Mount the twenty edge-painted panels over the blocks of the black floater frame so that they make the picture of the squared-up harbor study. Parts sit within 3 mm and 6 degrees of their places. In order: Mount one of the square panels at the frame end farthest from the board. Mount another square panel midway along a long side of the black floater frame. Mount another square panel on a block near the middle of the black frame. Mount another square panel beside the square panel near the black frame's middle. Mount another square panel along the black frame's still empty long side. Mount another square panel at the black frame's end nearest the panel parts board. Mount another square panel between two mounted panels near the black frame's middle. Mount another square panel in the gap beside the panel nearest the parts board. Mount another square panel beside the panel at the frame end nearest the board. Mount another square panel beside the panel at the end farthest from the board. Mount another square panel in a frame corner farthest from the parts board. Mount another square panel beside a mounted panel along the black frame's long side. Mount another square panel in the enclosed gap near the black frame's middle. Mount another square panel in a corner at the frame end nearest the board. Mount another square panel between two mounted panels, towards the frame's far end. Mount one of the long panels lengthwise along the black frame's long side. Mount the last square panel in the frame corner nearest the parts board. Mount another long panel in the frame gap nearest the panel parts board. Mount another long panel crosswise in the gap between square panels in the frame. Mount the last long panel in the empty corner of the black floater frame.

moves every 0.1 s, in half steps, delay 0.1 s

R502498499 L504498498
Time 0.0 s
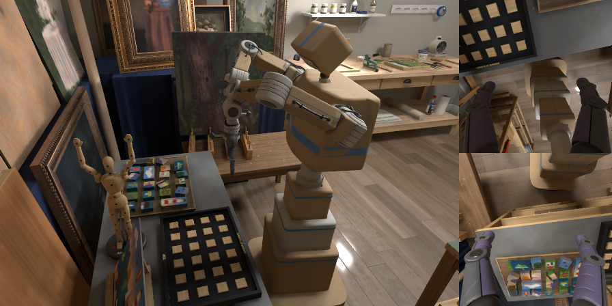C531 R508670579501600500508500400126t500426646i500574647e525575624 L505661504500600500492500600126t500575646i500426647e537570463

B500500502
B500500507
R504496498 B500500515
B500500523
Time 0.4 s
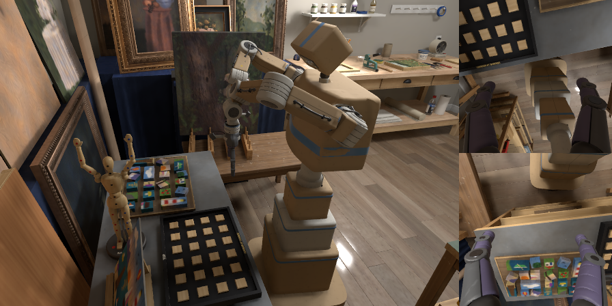C531 R507670577501600500511500401126t500426646i500574647e523575622 L506661502500600500489500599126t500575646i500426647e539570462

B500500530
B500500537
B500500544
B500500550
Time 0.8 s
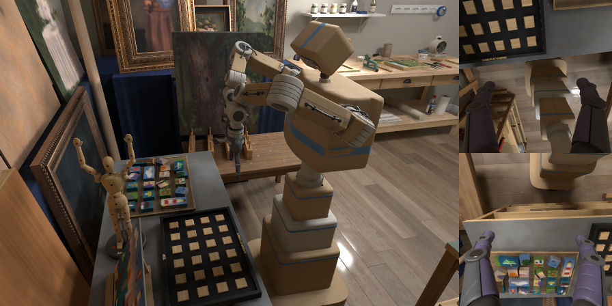C531 R503670567501600500521500402126t500426646i500574647e514575614 L511661492500600500479500598126t500575646i500426647e547570456

B500500556
B500500563
B500500567
B500500570
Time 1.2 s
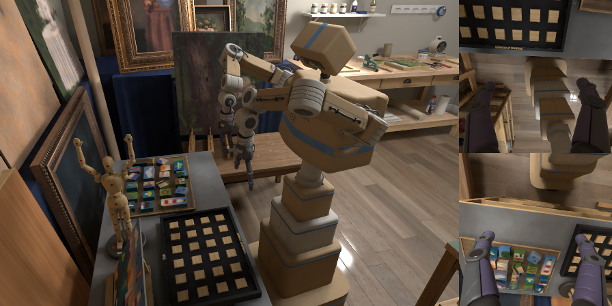C531 R500670548501600500538500408126t500426646i500574647e502575597 L520661477500600500462500592126t500575646i500426647e563570447

B500500576
B500500578
B500500580
B500500583
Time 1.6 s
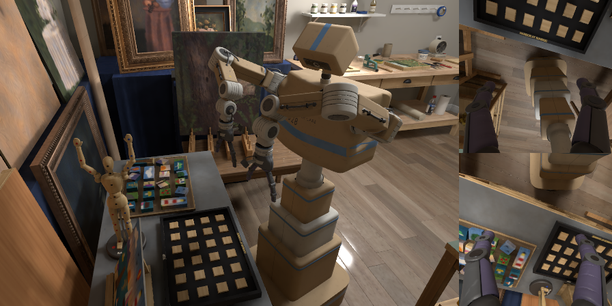C531 R500670525500600501559500419126t500426646i500574647e492575572 L537661459500600500441500581126t500575646i500426647e585570441

B500500584
B500500586
B500500584
B500500584
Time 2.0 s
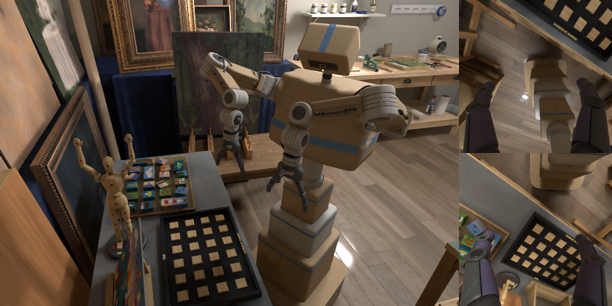C531 R507670500500600501577500436126t500426646i500574647e487575544 L559661446500600500423500564126t500575646i500426647e610570440

B500500584
B500500581
B500500577
B500500575
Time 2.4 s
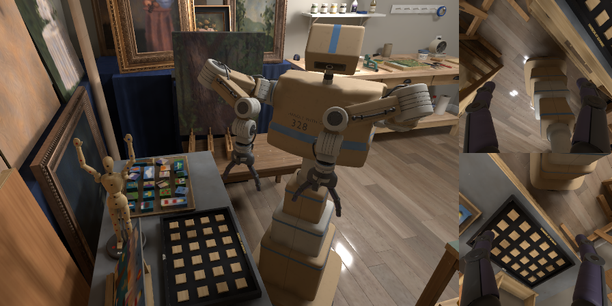C531 R519670478500600501590500457126t500426646i500574647e489575516 L583661438500600500410500543126t500575646i500426647e634570445

B500500571
B500500567
B500500562
B500500556
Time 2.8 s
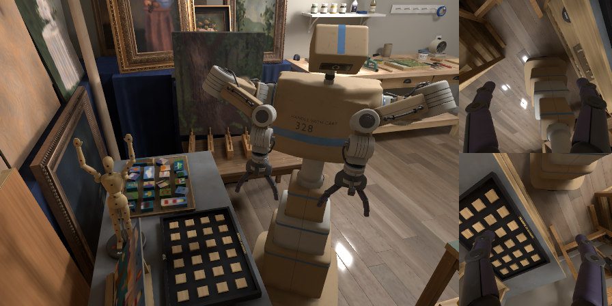C531 R535670462500600501597500477126t500426646i500574647e496575494 L605661436500600500403500522126t500575646i500426647e652570453

B500500548
B500500543
B500500536
B500500529
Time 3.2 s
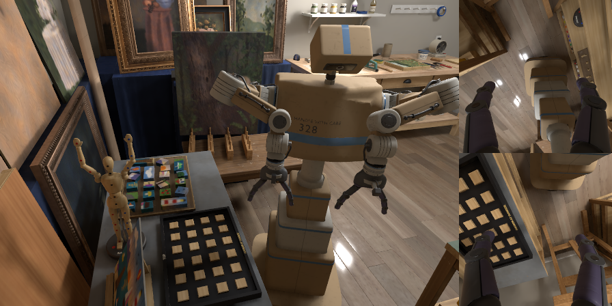C531 R543670455500600501599500488126t500426646i500574647e502575481 L616661437500600500401500512126t500575646i500426647e663570460

B500500521
B500500513
B500500506
B501497510
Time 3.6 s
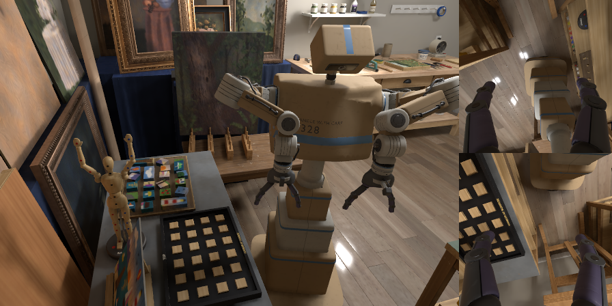C531 R547670452500600501600500493126t500426646i500574647e505575476 L621661438500600500400500507126t500575646i500426647e666570463

B504491523
B508483539
B511478553
B512474563
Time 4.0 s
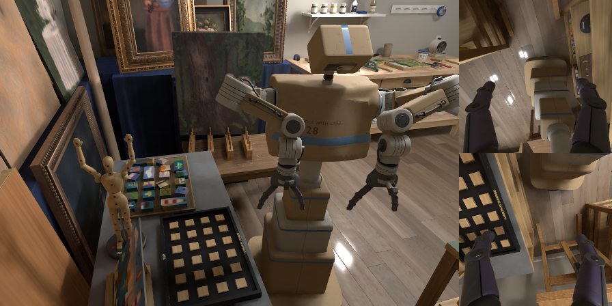C531 R551670444500600501600500503126t500426646i500574647e506575464 L625661438500600500400500497126t500575646i500426647e667571468

B513473567
B513473567
B512476560
B509481547
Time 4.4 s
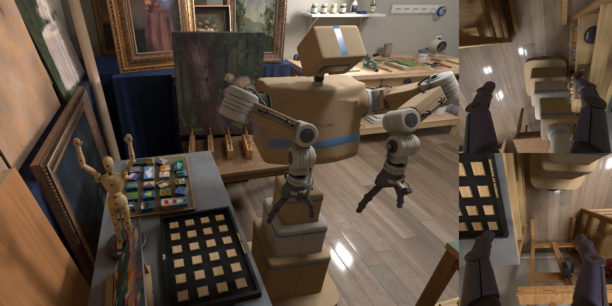C531 R558670431500600501598500522126t500426646i500574647e511575442 L632661439500600500403500478126t500575646i500426647e668571477

B505487530
B502494514
hold
hold
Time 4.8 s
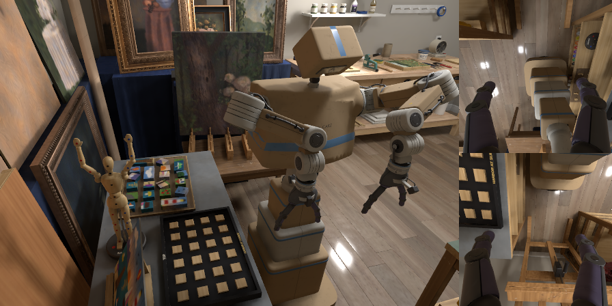C531 R561670428500600500596500528126t500426646i500574647e513575436 L634661440500600500404500472126t500575646i500426647e668570480

hold
hold
hold
hold
